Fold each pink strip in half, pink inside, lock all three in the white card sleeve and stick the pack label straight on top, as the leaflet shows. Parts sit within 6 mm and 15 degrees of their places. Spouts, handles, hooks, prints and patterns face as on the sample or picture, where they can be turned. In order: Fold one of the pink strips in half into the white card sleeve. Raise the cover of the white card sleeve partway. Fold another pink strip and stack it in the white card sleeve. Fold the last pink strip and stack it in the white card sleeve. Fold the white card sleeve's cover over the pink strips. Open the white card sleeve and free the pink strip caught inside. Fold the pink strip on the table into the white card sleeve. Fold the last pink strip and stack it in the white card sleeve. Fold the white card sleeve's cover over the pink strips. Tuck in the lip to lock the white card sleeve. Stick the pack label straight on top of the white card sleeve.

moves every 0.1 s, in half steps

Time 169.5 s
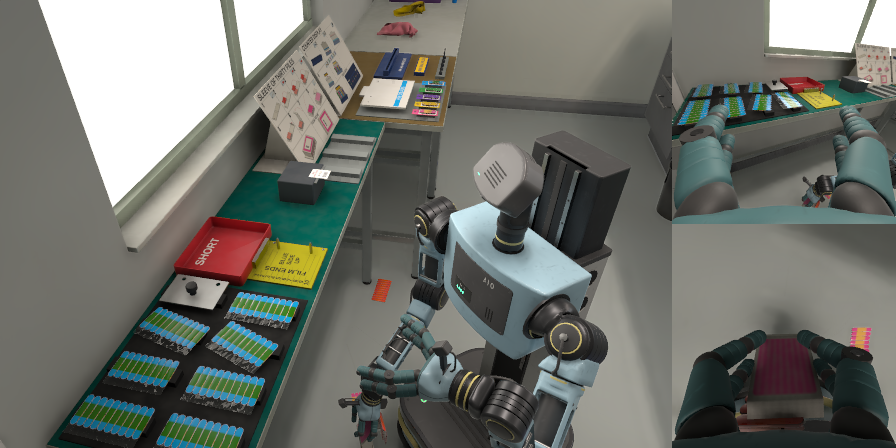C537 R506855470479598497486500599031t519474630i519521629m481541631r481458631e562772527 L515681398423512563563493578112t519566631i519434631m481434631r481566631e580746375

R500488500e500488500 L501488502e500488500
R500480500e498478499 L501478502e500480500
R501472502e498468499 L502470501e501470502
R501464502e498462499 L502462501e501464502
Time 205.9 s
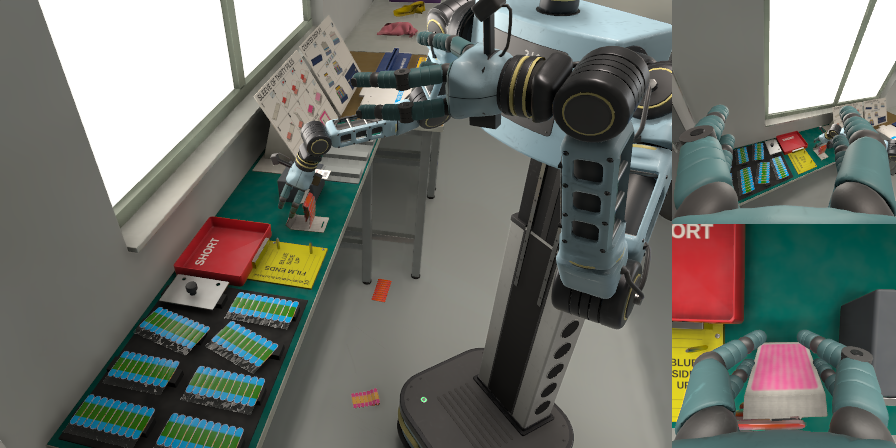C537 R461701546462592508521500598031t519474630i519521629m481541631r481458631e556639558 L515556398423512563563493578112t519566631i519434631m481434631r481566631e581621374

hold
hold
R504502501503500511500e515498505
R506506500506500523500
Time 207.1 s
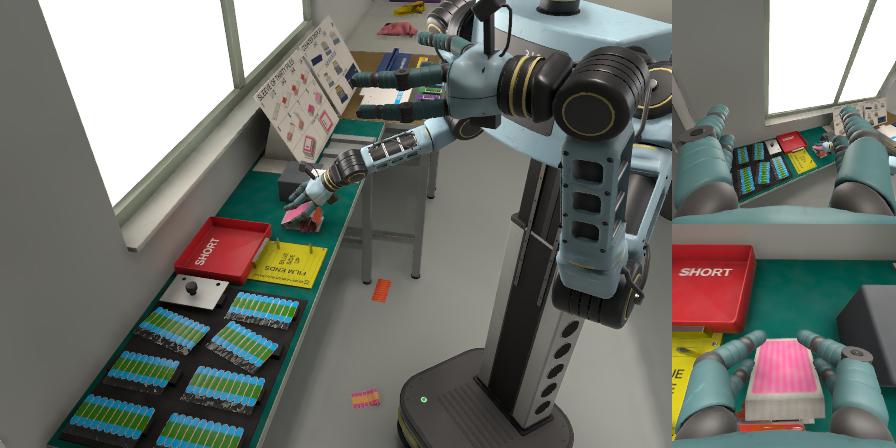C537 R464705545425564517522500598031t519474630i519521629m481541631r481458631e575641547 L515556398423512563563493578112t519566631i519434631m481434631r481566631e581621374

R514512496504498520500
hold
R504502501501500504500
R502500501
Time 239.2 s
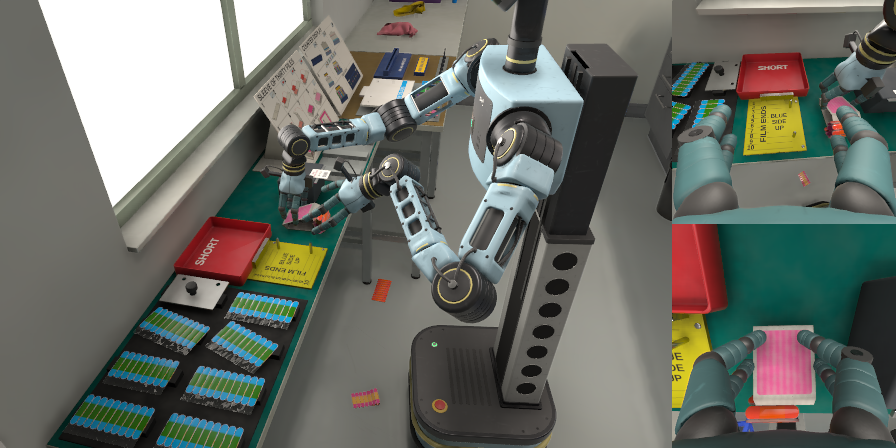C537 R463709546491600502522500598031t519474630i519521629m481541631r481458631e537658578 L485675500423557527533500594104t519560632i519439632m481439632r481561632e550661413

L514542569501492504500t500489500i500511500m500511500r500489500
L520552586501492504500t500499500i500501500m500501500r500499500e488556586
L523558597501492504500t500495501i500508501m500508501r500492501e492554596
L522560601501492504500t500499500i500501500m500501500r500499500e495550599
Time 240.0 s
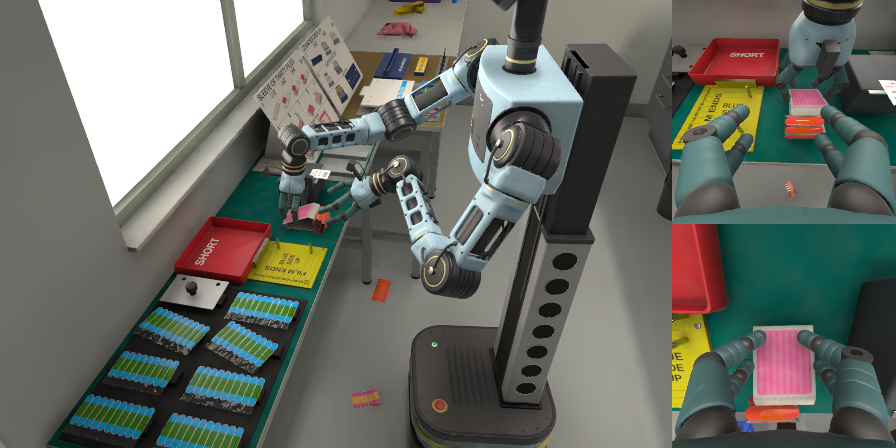C537 R463708546491600502522500598031t519474630i519521629m481541631r481458631e537658578 L490692527418554519523501597074t519546632i519456633m481456633r481544633e551678444

L512528543501496502500t500504499i500494498m500494498r500506498e521518546
L508514523e517512526
hold
hold
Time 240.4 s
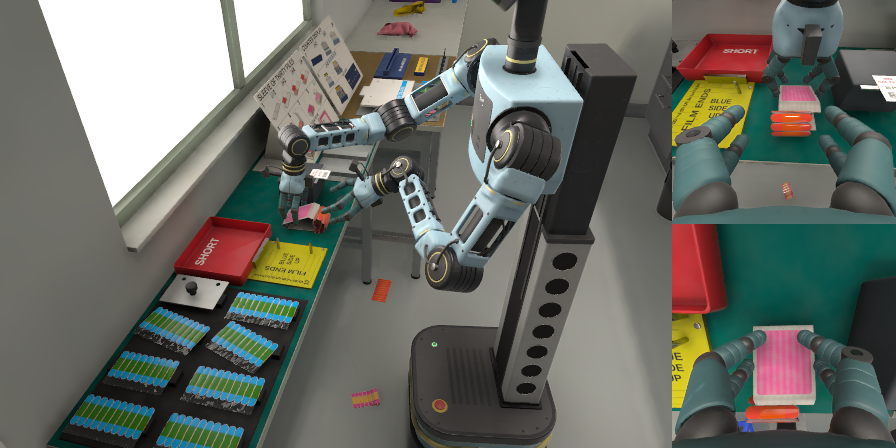C537 R463709546491600502522500598031t519474630i519521629m481541631r481458631e537658578 L492696533417553518522501598083t519550631i519451631m481451631r481549631e554680450

Li500499500m500499500r500501500
hold
hold
hold
hold
L501500498
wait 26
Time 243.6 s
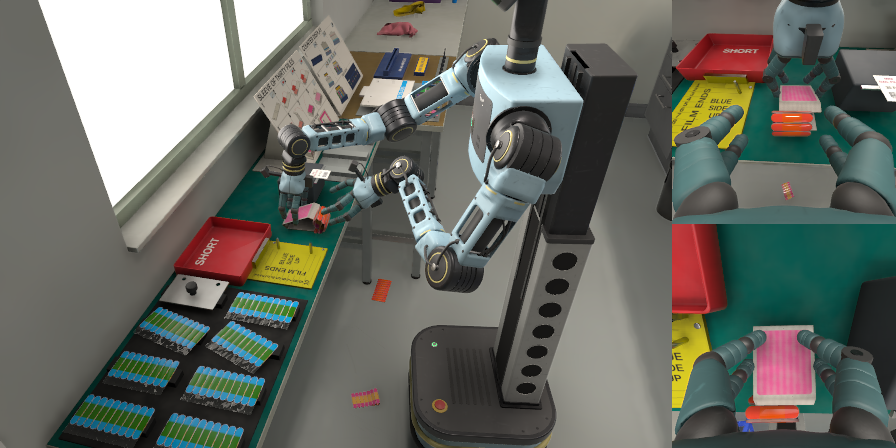C537 R463709546491600502522500598031t519474630i519521629m481541631r481458631e537658578 L492696533417553518522500598084t519550631i519450631m481450631r481550631e555681450

hold
hold
hold
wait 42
L496506505503500511500e514506502
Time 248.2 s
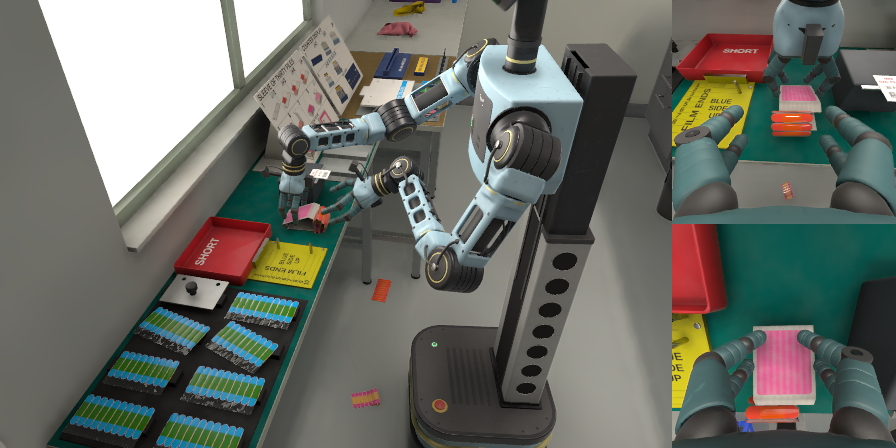C537 R463709546491600502522500598031t519474630i519521629m481541631r481458631e537658578 L492696533417553518522500598084t519550631i519450631m481450631r481550631e555681450

L493512510506500521500e530512505
L489520515507502531500e541518508
L488522517507502533500e542516513
L487524517506502529500e533512514
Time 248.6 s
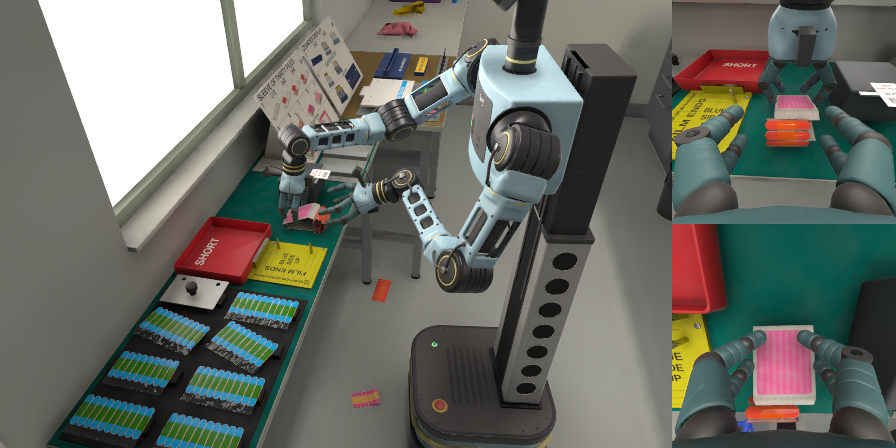C537 R463709546491600502522500598031t519474630i519521629m481541631r481458631e537658578 L489699535410538520522500598084t519550631i519450631m481450631r481550631e560683451

L483526514504502520500e523508515
L483522509503502511500e514506515
L484518505e510504514
L489510501
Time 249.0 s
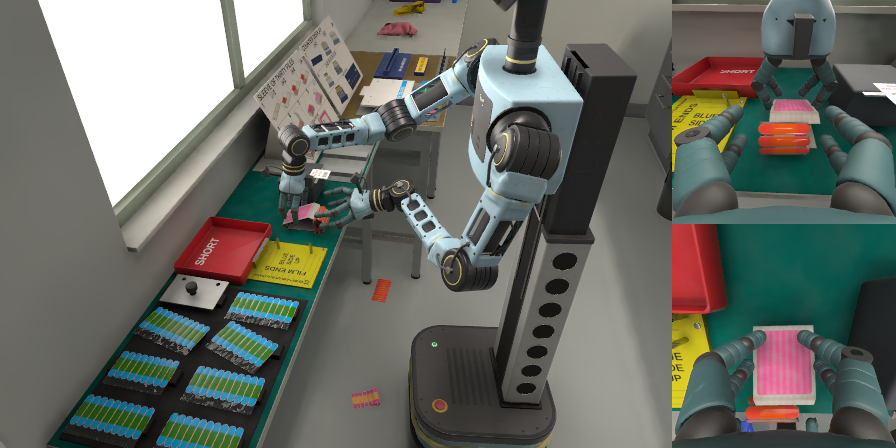C537 R463709546491600502522500598031t519474630i519521629m481541631r481458631e537658578 L486702537407531521522500597084t519550631i519450631m481450631r481550631e563684453

hold
hold
L502500501
hold
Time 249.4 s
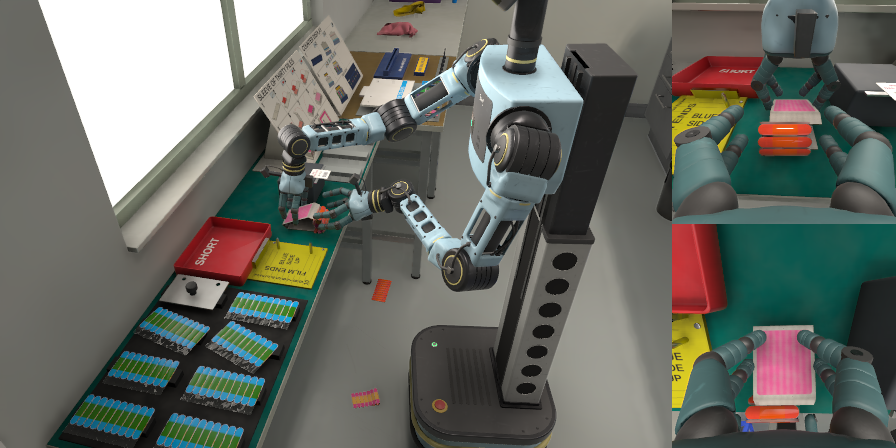C537 R463709546491600502522500598031t519474630i519521629m481541631r481458631e537658578 L486703537407531521523500597084t519550631i519450631m481450631r481550631e564684454

hold
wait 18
Lt500504500i500497500m500504500r500496500
Lm500507501r500493501
Lt500504500
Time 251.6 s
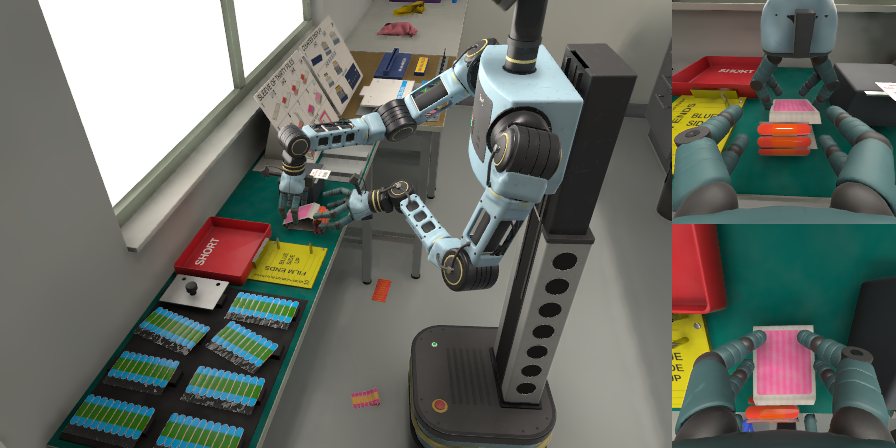C537 R463709546491600502522500598031t519474630i519521629m481541631r481458631e537658578 L486703537407531521523500597088t519552631i519448631m481453631r481548631e564684454

Li500497500m500507500r500493500
Lm500507500r500493500
Lm500507500r500493500
Lm500507500r500493500
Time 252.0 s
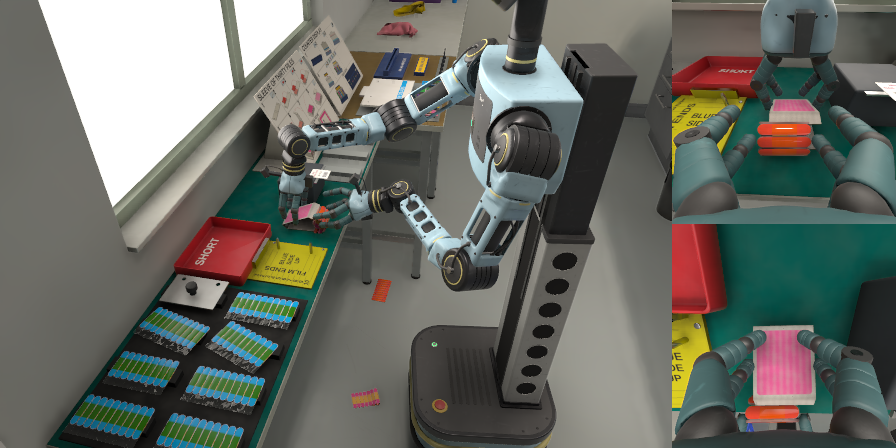C537 R463709546491600502522500598031t519474630i519521629m481541631r481458631e537658578 L486703537407531521523500597092t519554631i519446631m481460632r481540632e564684454

Lm500507500r500493500
Lm500507500r500493500
hold
hold
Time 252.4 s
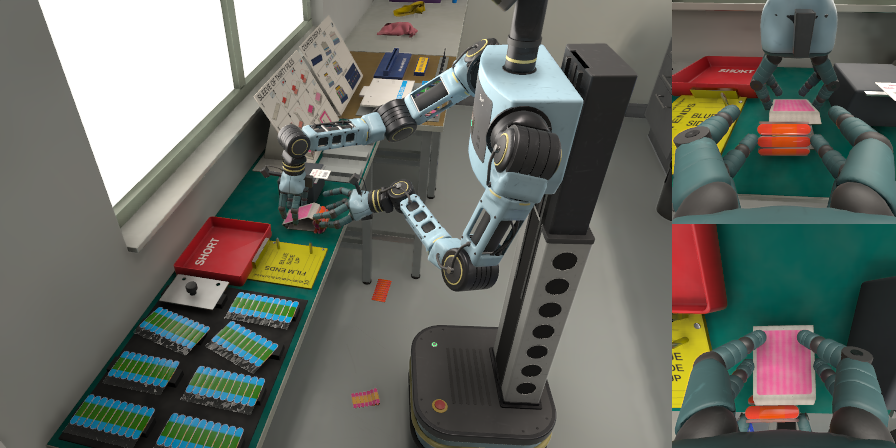C537 R463709546491600502522500598031t519474630i519521629m481541631r481458631e537658578 L486703537407531521523500597092t519554631i519446631m481462632r481539632e564684454

hold
hold
hold
L507504498
L511508497e518506503
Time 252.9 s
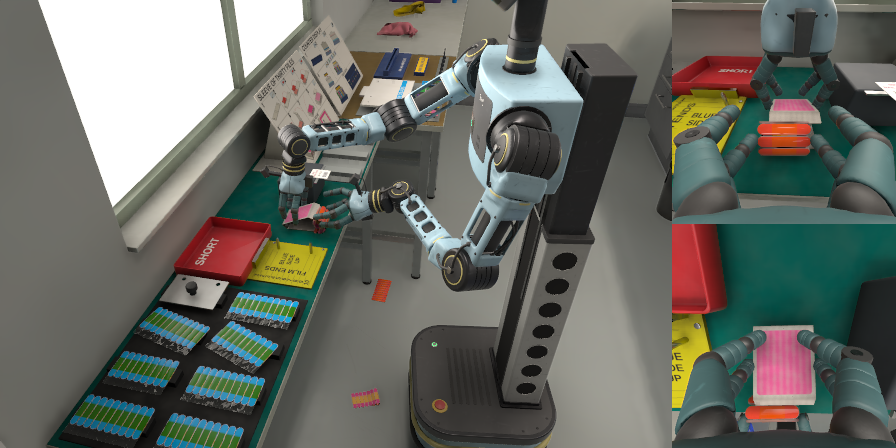C537 R463709546491600502522500598031t519474630i519521629m481541631r481458631e537658578 L486703537407531521523500597092t519554631i519446631m481462632r481539632e564684454

L514510496e526508504
L516510496e530508505
L516510496
L518508495
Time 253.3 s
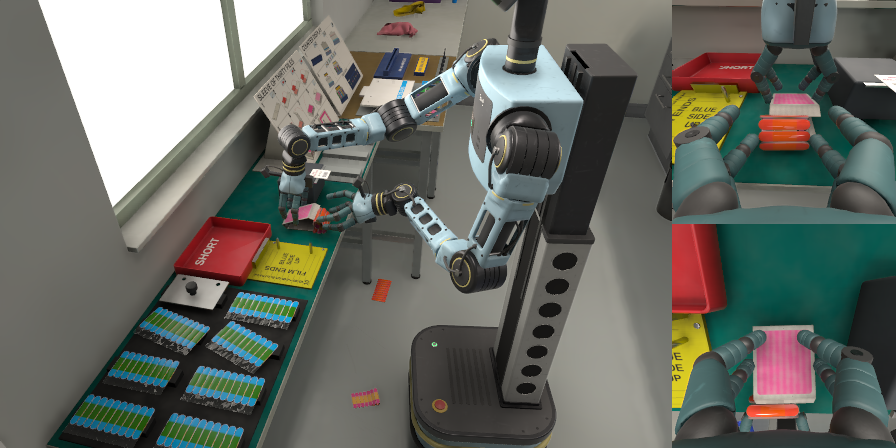C537 R463709546491600502522500598031t519474630i519521629m481541631r481458631e537658578 L488705537407531522523500597092t519554631i519446631m481465632r481536632e568685454

L520506496
L520506496
L520506496
L518504497
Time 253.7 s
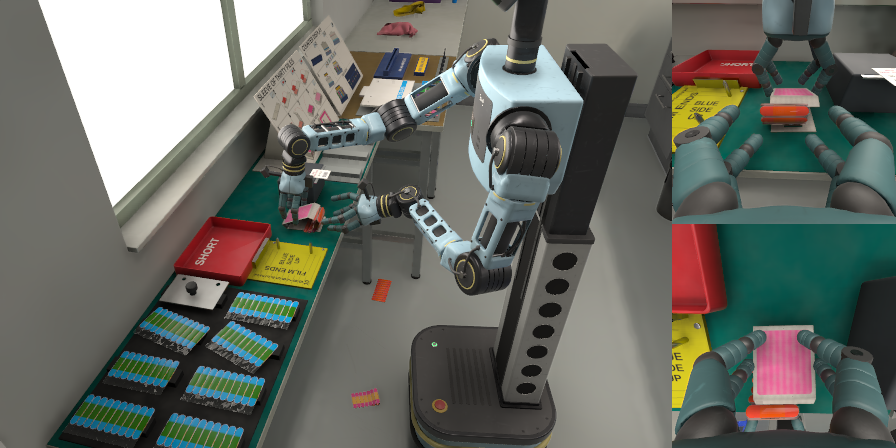C537 R463709546491600502522500598031t519474630i519521629m481541631r481458631e537658578 L491706536407531522523500597092t519554631i519446631m481467632r481533632e571686453

L511502497
L507500498
hold
hold
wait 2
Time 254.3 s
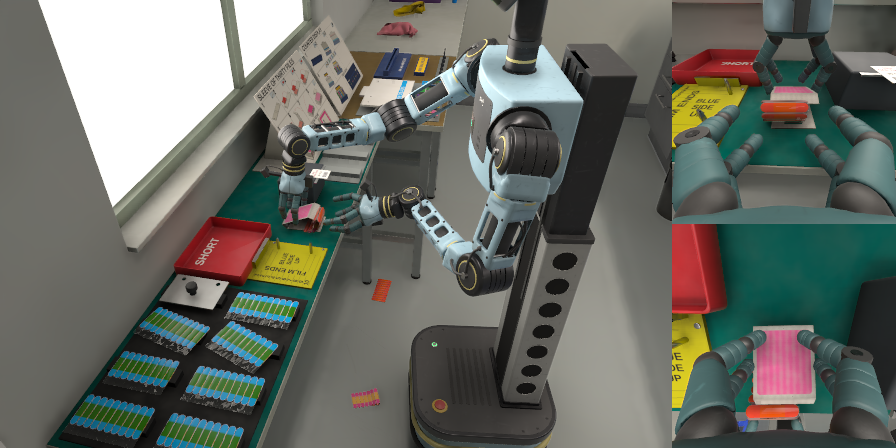C537 R463709546491600502522500598031t519474630i519521629m481541631r481458631e537658578 L492706536407531521523500597092t519554631i519446631m481468632r481533632e571686453

hold
hold
hold
hold
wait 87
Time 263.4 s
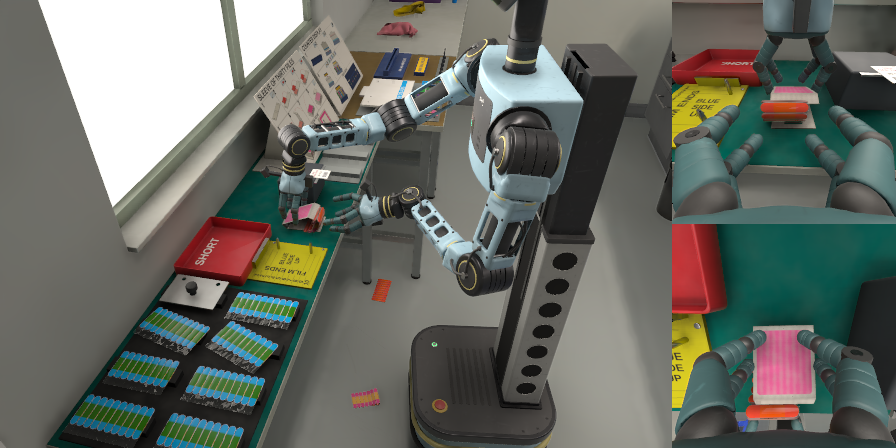C537 R463709546491600502522500598031t519474630i519521629m481541631r481458631e537658578 L492706536407531521523500597092t519554631i519446631m481468632r481533632e571686453

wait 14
Rt500502499i500497499m500478497r500522497 Lt500496500i500504500m500482499r500517499
Rt500506498i500491497m500472495r500528495
Ri500490497m500471495r500529495
hold
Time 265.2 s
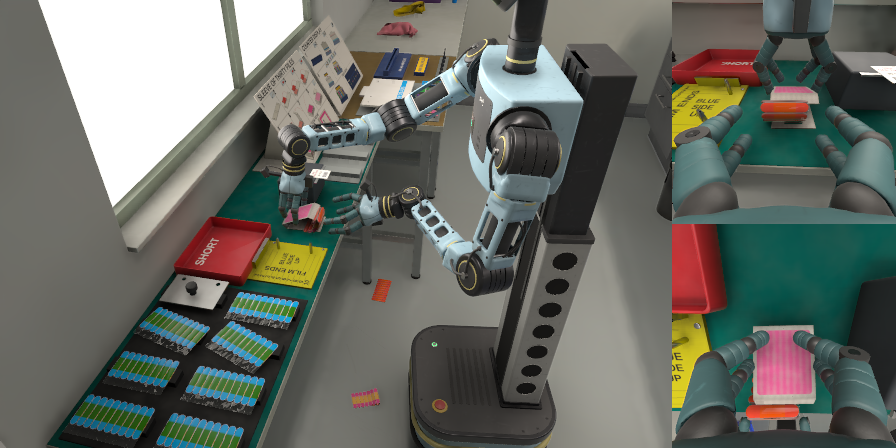C537 R463709546491600502522500598023t519478628i519517628m481541631r481459631e537658578 L492706536407531521523500597086t519551631i519449631m481455631r481545631e571686453

Ri500497499 Lr500503500
Lm500499500
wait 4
R502498499
hold
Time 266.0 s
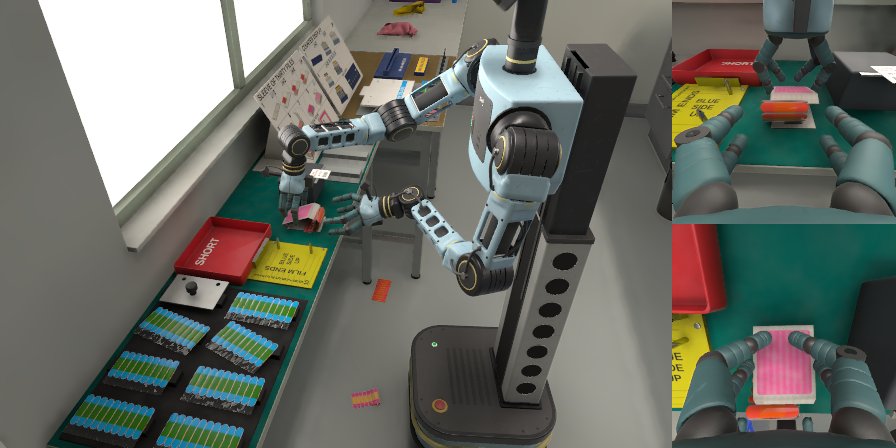C537 R463709546491600502522500598016t519480628i519512626m481541631r481459631e537658578 L492706536407531521523500597085t519550631i519449631m481450631r481550631e571686453

hold
hold
hold
L491498503
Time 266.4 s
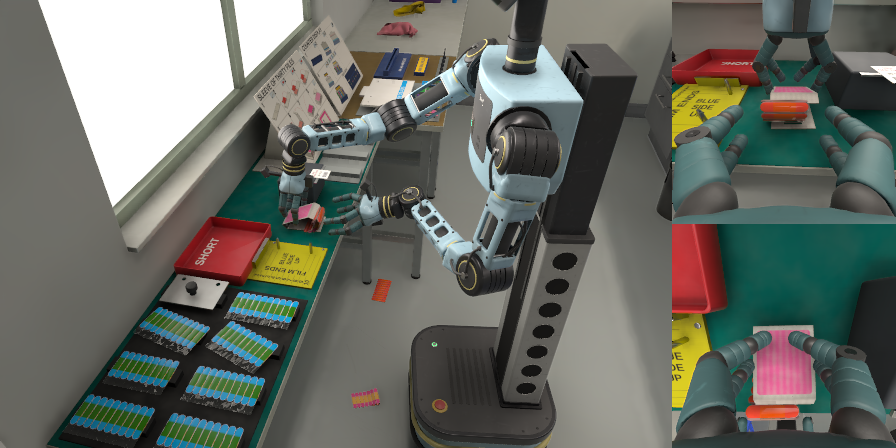C537 R463708546491600502522500598016t519480628i519512626m481541631r481459631e537658578 L492706536407531521523500597085t519550631i519449631m481450631r481550631e571686453

L479496506
L469494507
L466492508
L467494507e494498521
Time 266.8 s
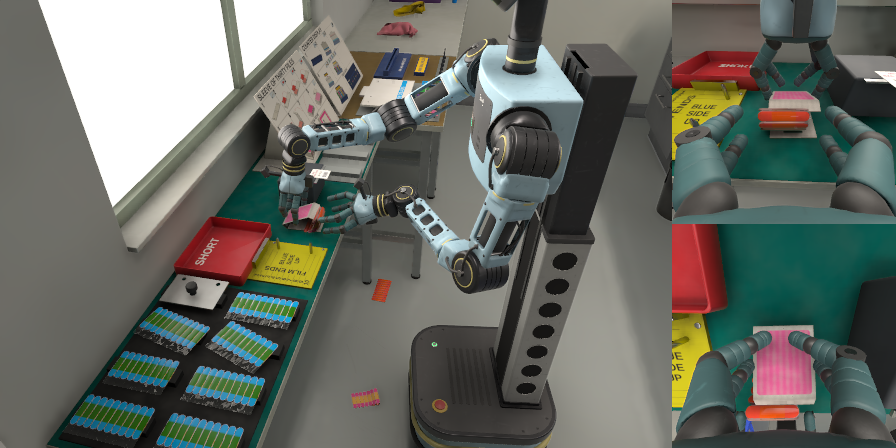C537 R463708546491600502522500598016t519480628i519512626m481541631r481459631e537658578 L488706537407531521523500597085t519550631i519449631m481450631r481550631e569686455

L471494506e499500523
L482496505e503500518
L491496501
hold
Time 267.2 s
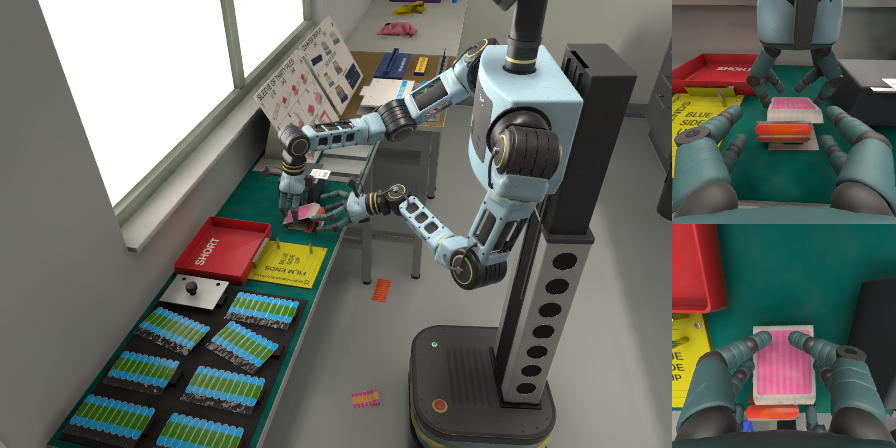C537 R463708546491600502522500598016t519480628i519512626m481541631r481459631e537658578 L484705538407531521523500597085t519550631i519449631m481450631r481550631e569685458

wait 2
L501498498
L499496498
hold
L498496499
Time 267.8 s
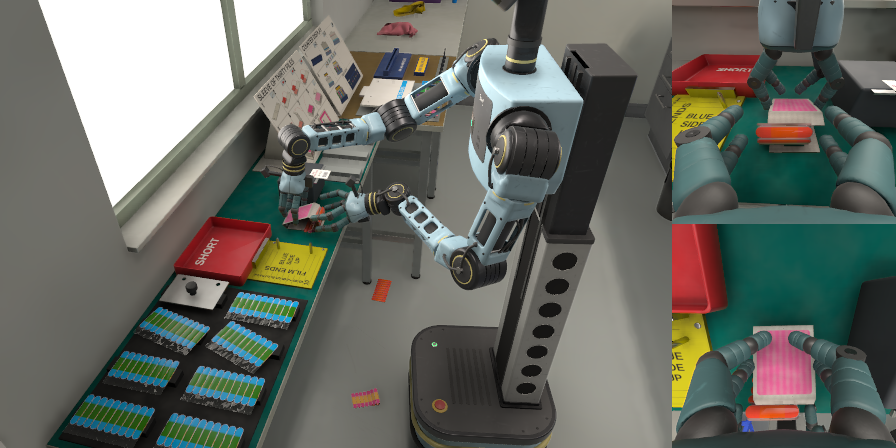C537 R463708546491600502522500598016t519480628i519512626m481541631r481459631e537658578 L483705538407531521523500597085t519550631i519449631m481450631r481550631e569685458

hold
hold
hold
L502498499t500507500i500496500m500507500r500493500
Lm500510501r500490501
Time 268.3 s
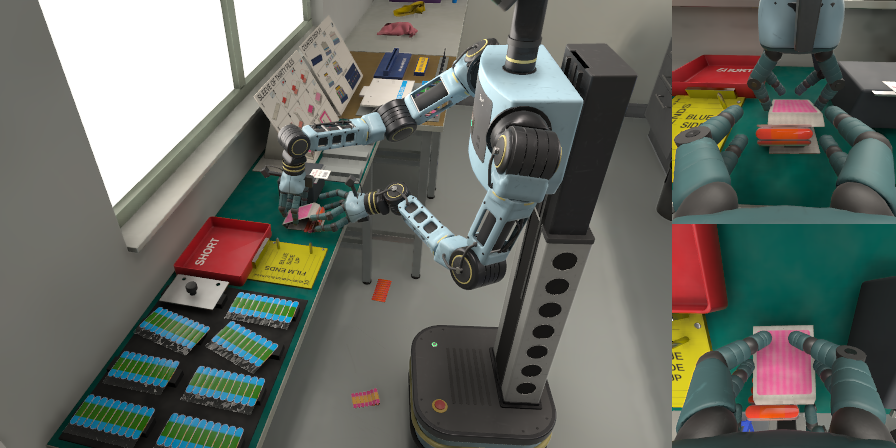C537 R463708546491600502522500598016t519480628i519512626m481541631r481459631e537658578 L483704538407531521523500597086t519551631i519449631m481451631r481549631e569685458

Lm500510501r500490501
Li500496500m500510500r500490500
Li500496500m500510500r500490500
Lm500510500r500490500
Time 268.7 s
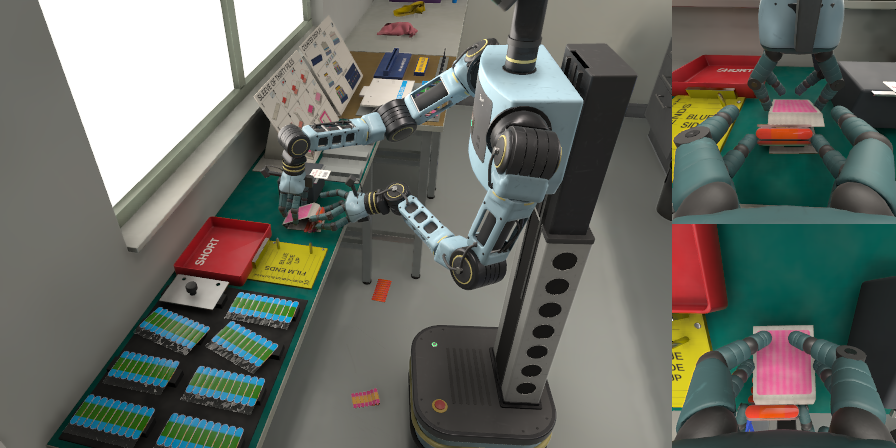C537 R463708546491600502522500598016t519480628i519512626m481541631r481459631e537658578 L483704538407531521523500597097t519557631i519444631m481461631r481539632e569685458

Lm500510499r500490499
Lm500510499r500490499
hold
hold
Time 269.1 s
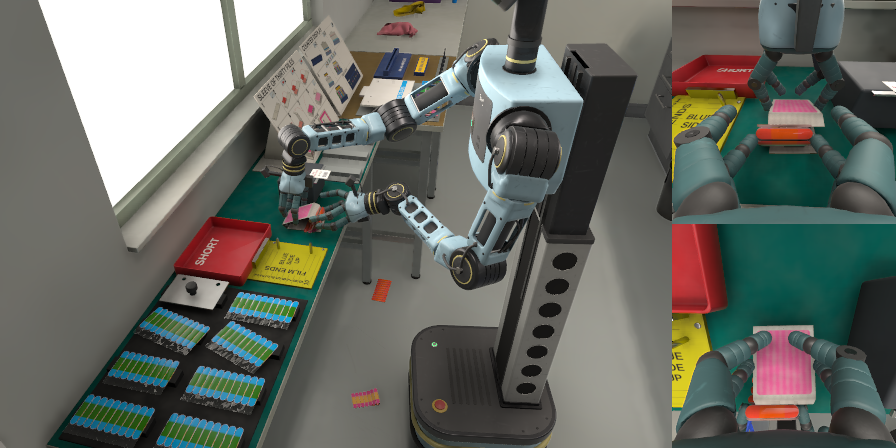C537 R463708546491600502522500598016t519480628i519512626m481541631r481459631e537658578 L483704538407531521523500597099t519557631i519443631m481462632r481539632e569685458

L499500496
L499500491
L498498487
L498498485
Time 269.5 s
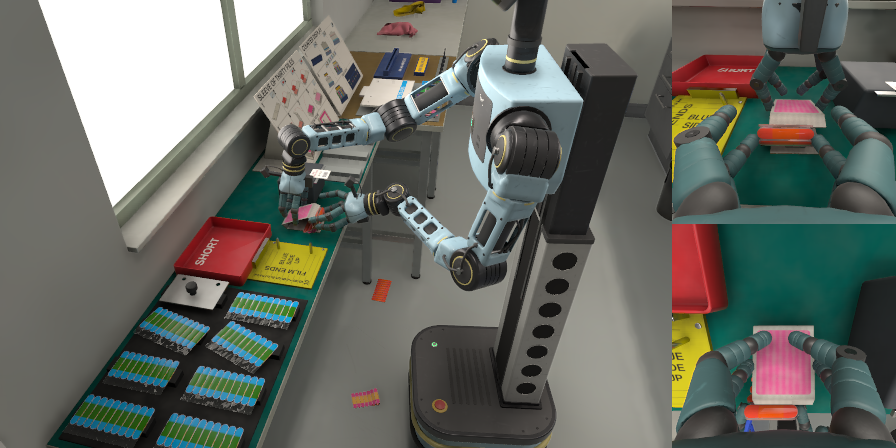C537 R463708546491600502522500597016t519480628i519512626m481540631r481458631e537658578 L483704536407531522523500597099t519557631i519442631m481464631r481540631e569685457

L499498483
R502500501 L499500483
Rr500530495
Lm500505499r500489499
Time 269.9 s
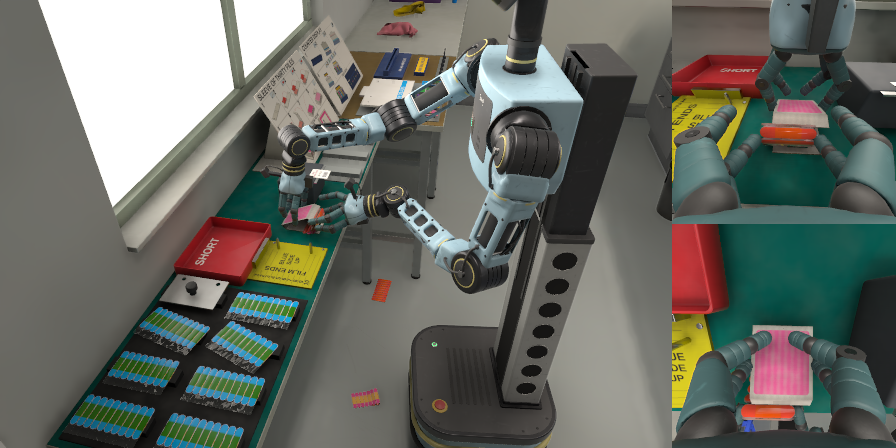C537 R463708545491600502523500597016t519480628i519512626m481538631r481457631e537658578 L482704534407531522523500597099t519557631i519442631m481466631r481543631e569685455

Lr500488500
Lm500505500
Rt500496502i500505502m500480497r500521497 Lm500503500r500492500
Ri500506502m500481497
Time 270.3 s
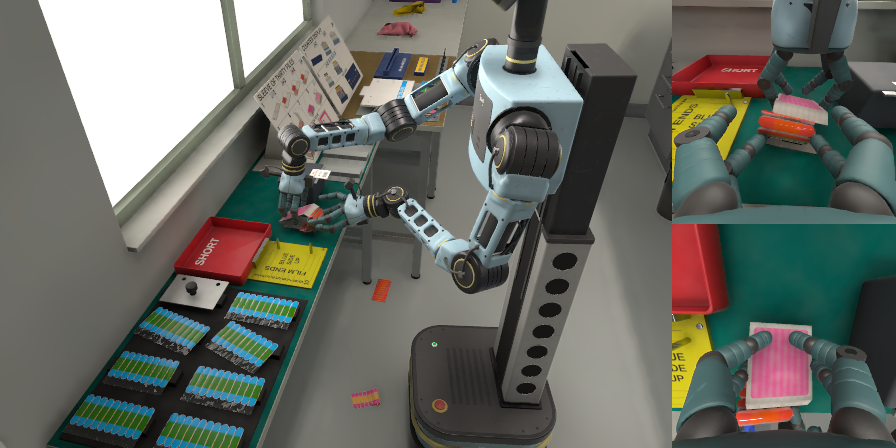C537 R463708545491600502523500597017t519481628i519514627m481537631r481461631e537658578 L482704534407531522523500597099t519557631i519442631m481471631r481539631e569685455

Rt500495502i500506502r500520498 Lr500492499
Rm500482497r500520498 Lm500504499r500491499
Rt500496501i500501500m500481497 Lm500505499
Rt500497501i500499500m500480497r500522497 Lm500506499r500491499
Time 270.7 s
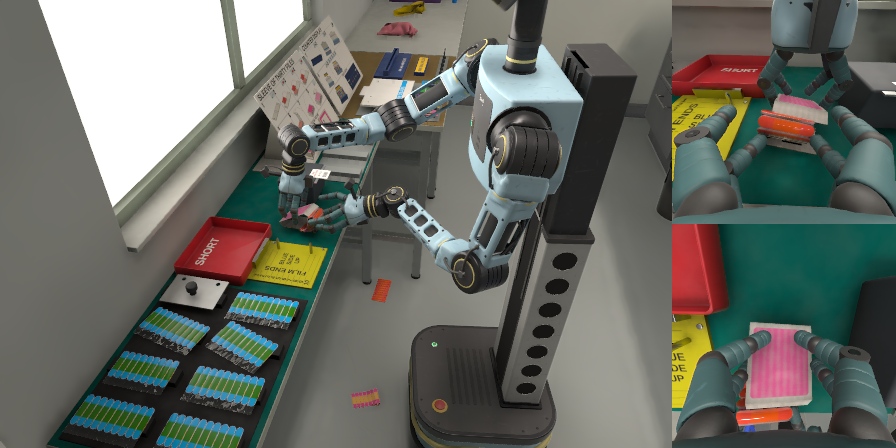C537 R463708545491600502523500597022t519479628i519518628m481537631r481460631e537658578 L482704534407531522523500597099t519557631i519442631m481473630r481538631e569685455

Rt500499500i500496499m500477496r500525496 Lm500504499r500491499
Rt499500500i500495499m500476496r500526496 Lm500501500r500490499
Lm501499500
Rt500499500i500499499m500477495r500524496 Lm500502500
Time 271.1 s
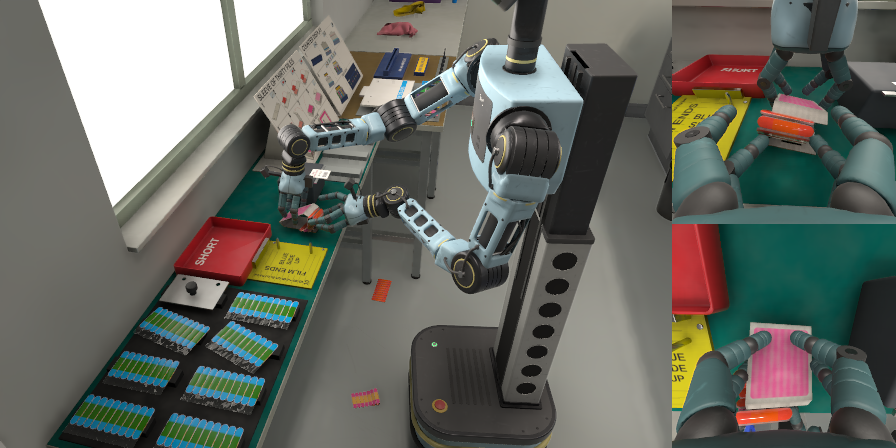C537 R463708545491600502523500597018t518480628i519514627m481537631r481461631e537658578 L482704534407531522523500597099t519557631i519442631m481475630r481537631e569685455

Rt500498501i500501500m500479496r500523497
Ri500503501r500522497 Lr500490499
Rt500497501m500480497
Ri500503501r500521498
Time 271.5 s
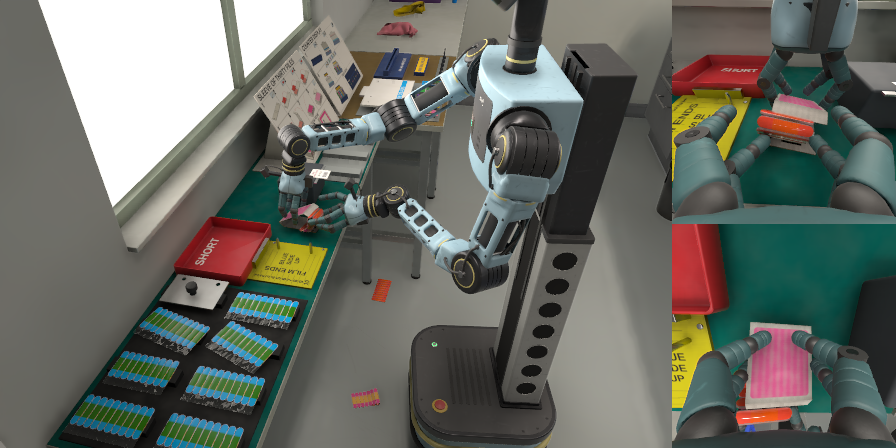C537 R463708545491600502523500597020t519480628i519516628m481537631r481461631e537658578 L482704534407531522523500597099t519557631i519442631m481477630r481537631e569685455

Rm500481497
Rt500496501r500520498 Lr500490499
Rt500497501m500480497r500522497
Rt500499500i500497499m500478496r500524496 Lr500490499
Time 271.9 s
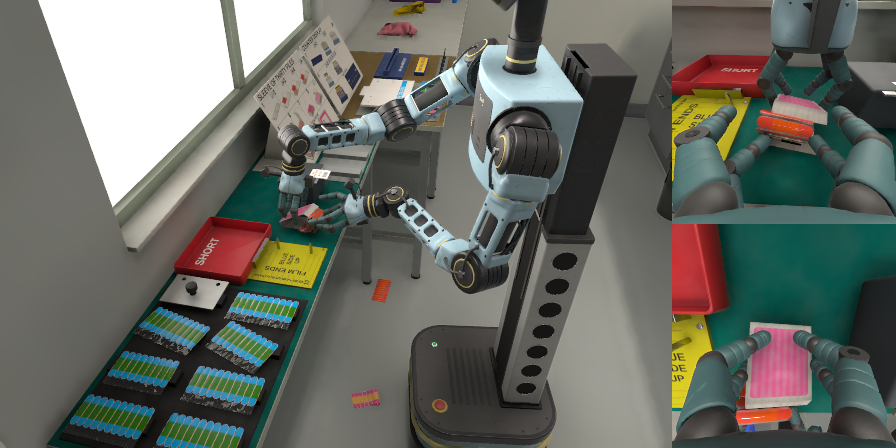C537 R463708545491600502523500597022t519479628i519517628m481537631r481460631e537658578 L482704534407531522523500597099t519557631i519442631m481477630r481537631e569685455

Ri500496499m500477496r500526496 Lt500504501i500499501m500492501r500507500
Lm500491501r500510500
Ri500499500r500524497 Lt500504500i500498500m500490501r500510499
Ri500501500m500478496r500522497 Lt500503500i500497500m500492500r500508499
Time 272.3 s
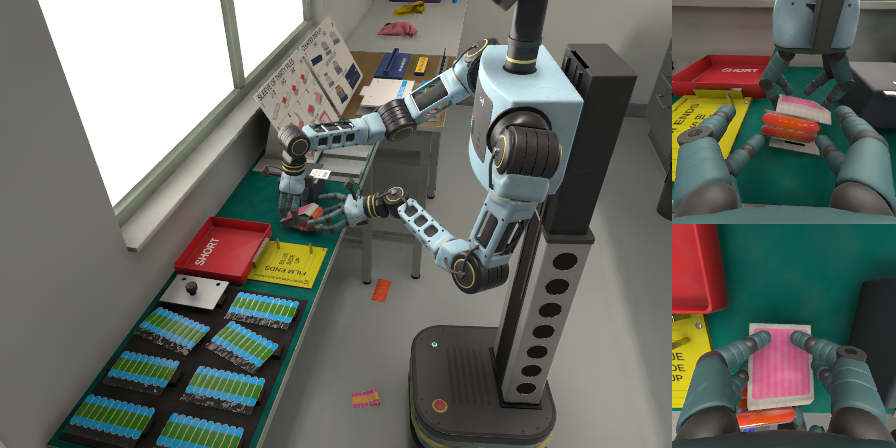C537 R463708546491600502522500597019t519479628i519514627m481538631r481462631e537658578 L482704534407531521522500597104t519561631i519441632m481469631r481545631e569685455

Rt500498501i500503501m500479497r500520498 Li500496499m500494499r500501499
Rt500497501m500480497r500519498 Lm500495500r500496501
Ri500503501 Lm500497500r500494501
Ri500502500
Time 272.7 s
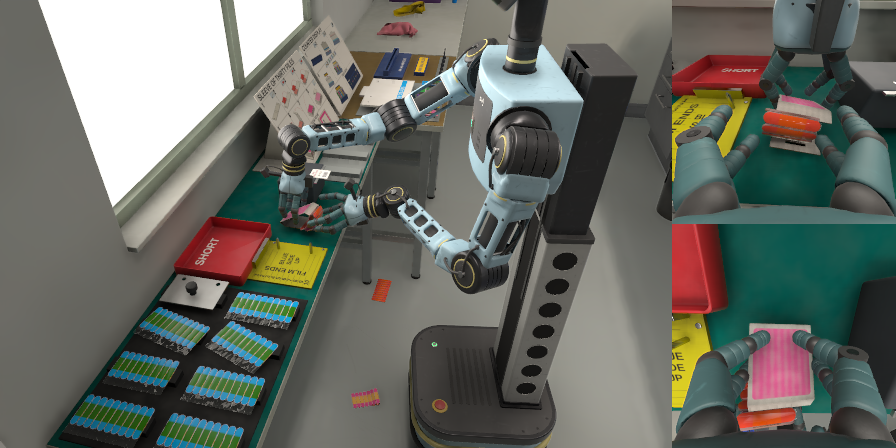C537 R463708546491600502522500598022t519479628i519517628m481538631r481462631e537658578 L482704534407531521523500597110t519563631i519438631m481463631r481544631e569685455

Ri500501500 Li500499500r500495500
Rt500499500i500499499m500478496r500521497 Lr500494500
Rt500501500i500496499m500476495r500523496 Lr500492500
Rm500475495r500524496 Lr500492500
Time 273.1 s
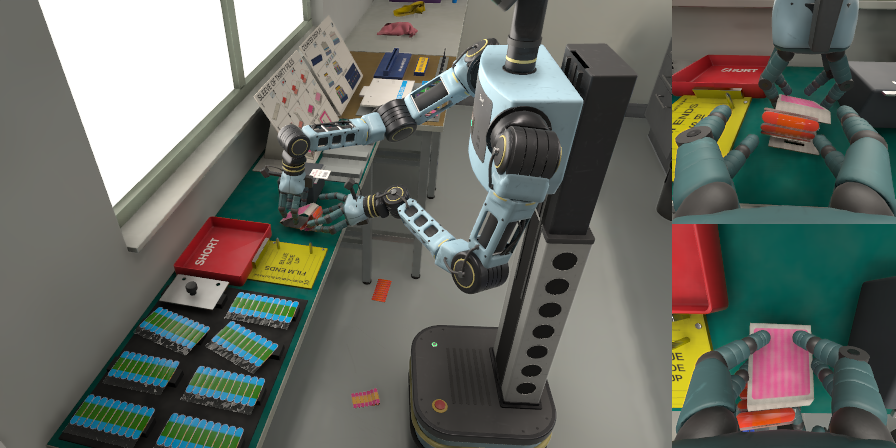C537 R463708546491600502522500597021t519479628i519516628m481538631r481462631e537658578 L482704534407531522523500597110t519563631i519437631m481463631r481542631e569685455

Lr500492499
Ri500499499m500476495r500522496
Rt500499500i500501500m500478496r500521497
Rt500498500i500503500m500479496r500520497 Lr500496500
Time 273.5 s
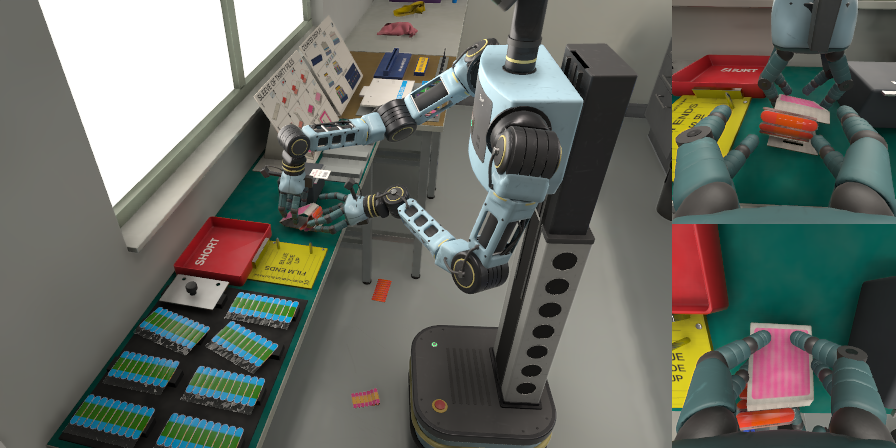C537 R463708546491600502523500597019t519479628i519514627m481538631r481463630e537658578 L482704534407531522523500597111t519563631i519437631m481463631r481540631e569685455

Ri500503501 Lr500497501
Rt500497501i500503501m500480497r500519498 L505498497r500499501
Rt500499501i500500501m500478496r500520497 L516498496499498498500r500500501
Rt500501500i500496499m500474495r500524496 L529496494499498496500
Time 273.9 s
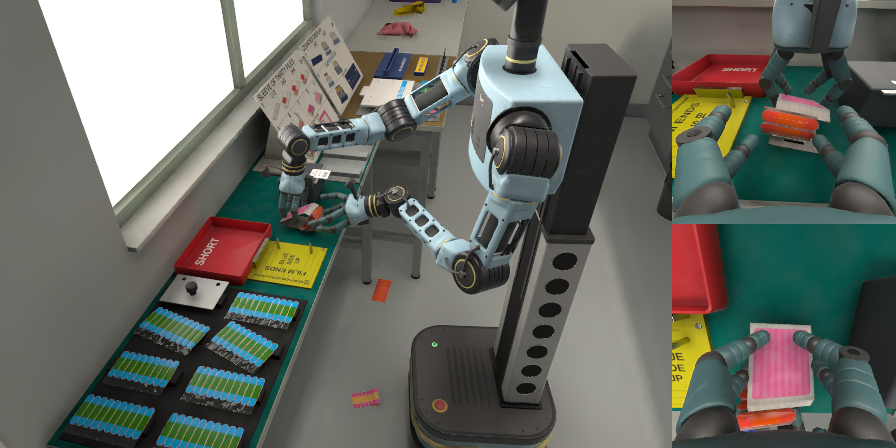C537 R463708546491600502522500597022t519478629i519517628m481538631r481463630e537658578 L484704534408532521522500597111t519563631i519437631m481463631r481541632e570686455

L537492495498498493500
Ri500497499m500475495r500523496 L540486498498500493500r500500499
Rt500499500i500501500m500477496r500521497 L535480502498500493500
Rt500498501i500504501m500479496r500519498 L526476504498500493500
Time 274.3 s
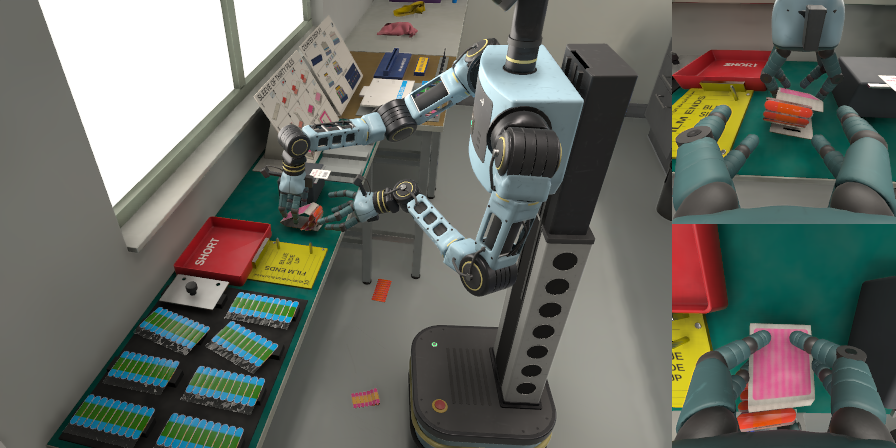C537 R463708546491600502522500598018t519479628i519514627m481539631r481463630e537658578 L490702534409536521522500598111t519563631i519437631m481463631r481541631e574686454

Rt500497501i500505501m500480497r500517498 L515482505r500501500
hold
hold
Rt499500500i500498500m500477496r500520497
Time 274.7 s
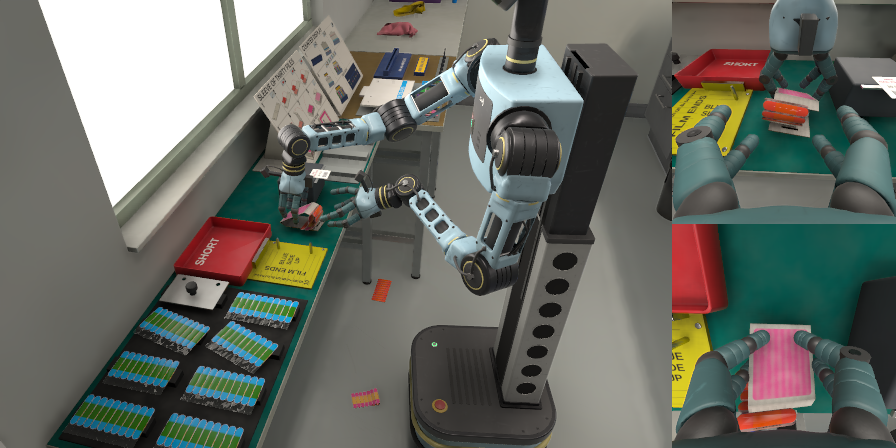C537 R463708546491600502522500598024t519478629i519518628m481539631r481463630e537658578 L491700534410537520522500598111t519563631i519437631m481463631r481542631e574686454

Rt500501500i500496499m500475495r500523497
Rt500502500i500495499m500474495r500523496
R504500499505496504500t500501500i500497499m500475495
R507504498514492508500t500499500i500501500m500477496r500520497
